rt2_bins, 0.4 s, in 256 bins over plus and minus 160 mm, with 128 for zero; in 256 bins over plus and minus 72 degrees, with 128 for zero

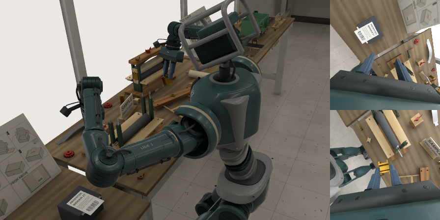R 378 -197 317, 7 32 -94, 95 -30 -3, 25. L 395 318 307, 24 0 -97, 75 -64 19, 58. Base. Camera -367 1016 986, 46 -72 -51, -86 -51 -5

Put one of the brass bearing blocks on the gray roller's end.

0 162 147 127 131 119 64 255 128 128 128 128 128 128 121 128 128 128
